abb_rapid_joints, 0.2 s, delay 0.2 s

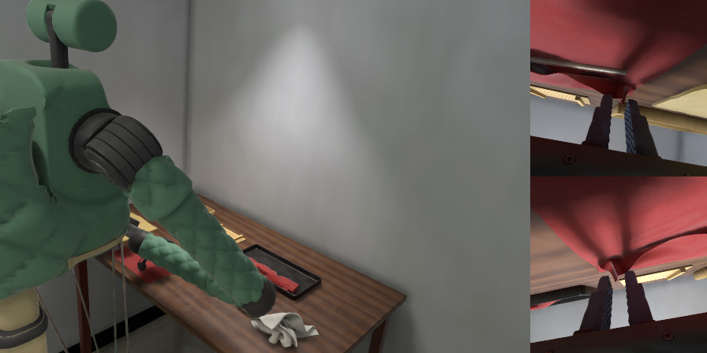R joints 36 21 -96 114 -21 -94 94, 504 96 38, 80 1 -59, -1 100 0, 16. L joints -31 14 0 126 1 -41 14, 501 310 37, 81 1 -59, -2 100 0, 16. Torso joints 856. Base. Camera -443 -1088 957, 71 60 -35, 67 -74 9
T_ROB_R: MoveAbsJ [35.5,21.3,-96.1,114.1,-20.5,-94.0,94.1], vmax, fine, tool0;
T_ROB_R: g_MoveTo 16.3;
T_ROB_L: MoveAbsJ [-30.8,13.6,0.0,126.5,0.7,-41.5,13.8], vmax, fine, tool0;
T_ROB_L: g_MoveTo 15.7;
Set_torso [855.7];
Set_base [0.0,0.0,0.0];

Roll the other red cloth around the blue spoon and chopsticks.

T_ROB_R: MoveAbsJ [35.4,21.3,-96.2,114.1,-20.6,-94.1,94.1], vmax, fine, tool0;
T_ROB_L: MoveAbsJ [-30.8,13.6,0.0,126.4,0.7,-41.4,13.7], vmax, fine, tool0;
Set_base [0.1,0.0,0.0];
